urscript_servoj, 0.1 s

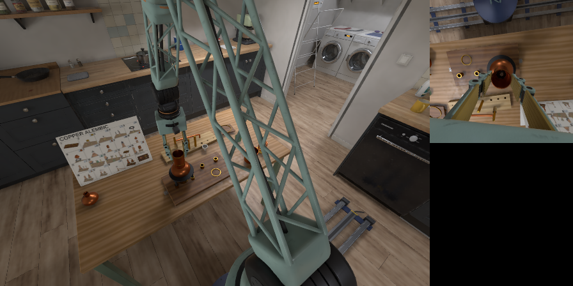R joints 2 36 120 0 24 13, 680 -20 241, 0 0 -100, 26 97 0, 57. Torso joints 223. Base. Camera 50 165 898, 61 -40 -68, -54 -84 0
servoj([0.0319, 0.6261, 2.0943, 0.0034, 0.4230, 0.2296])
rq_move(173)
set_torso([0.223])
set_base([0.000, 0.000, 0.0000])

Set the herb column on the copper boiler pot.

servoj([0.0318, 0.6299, 2.0959, 0.0029, 0.4155, 0.2301])
rq_move(186)
set_base([0.000, 0.000, -0.0001])
